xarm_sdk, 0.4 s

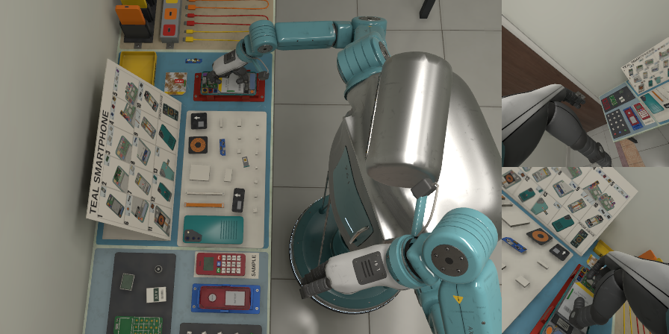R 324 -464 891, 0 8 -100, 97 -25 -1, 26, tips 17 18 107, 16 74 108, 6 44 74. L 256 198 1483, 0 0 -100, -100 0 0, 96, tips 15 12 123, 21 -106 124, 4 -106 125. Base. Camera 387 268 2296, -4 -32 -95, -97 24 -4
right.set_servo_cartesian([324.4, -464.4, 890.8, -179.1, -4.5, 75.6])
right.set_gripper_position(230)
right.move_thumb(16.5, 18.0, 107.5)
right.move_index(16.5, 74.3, 108.4)
right.move_middle(6.3, 43.7, 73.9)
left.set_servo_cartesian([255.7, 198.2, 1483.4, 179.9, -0.1, -90.0])
left.set_gripper_position(850)
left.move_thumb(15.2, 12.0, 123.1)
left.move_index(21.2, -105.7, 124.2)
left.move_middle(4.1, -106.2, 125.3)
base.move(0.0, 0.0, 0.0)

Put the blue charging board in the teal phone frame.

right.set_servo_cartesian([354.1, -389.3, 887.0, -179.5, -5.5, 76.6])
right.set_gripper_position(83)
right.move_thumb(17.6, 29.2, 106.9)
right.move_index(17.8, 63.3, 107.8)
right.move_middle(6.3, 43.7, 74.1)
left.set_servo_cartesian([255.7, 198.4, 1483.2, 179.9, -0.1, -90.0])
